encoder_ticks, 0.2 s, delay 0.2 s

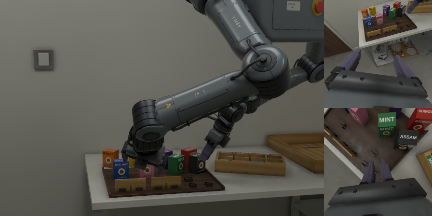R joints 32 33 -89 99 -11 -51 -108, 368 -33 107, 41 25 -87, 52 -85 0, 20. L joints -54 -2 47 111 -66 8 155, 146 357 199, 74 -37 -56, -59 -75 -30, 94. Torso joints 656. Base. Camera -947 981 568, 84 -52 -17, -53 -85 1
2409,2419,1033,3175,1924,1466,816,20,1432,2025,2582,3307,1295,2134,3808,94,656,0,0,2048

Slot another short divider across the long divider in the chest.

2455,2290,1021,3067,1825,1545,753,23,1432,2026,2582,3306,1295,2134,3808,94,656,0,0,2048
